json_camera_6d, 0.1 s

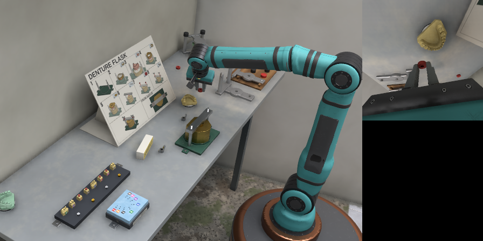R 85 -143 2010, 5 49 87, -96 -23 18, 20. Camera 1142, 8 -80 -59
{"arm": {"position": [0.085, -0.143, 2.010], "rotation": [-0.283, 0.843, -0.458, -0.958, -0.225, 0.178], "gripper": 0.020}}

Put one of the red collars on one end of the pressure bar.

{"arm": {"position": [0.091, -0.137, 1.966], "rotation": [-0.096, 0.874, -0.476, -0.994, -0.108, 0.002], "gripper": 0.000}}
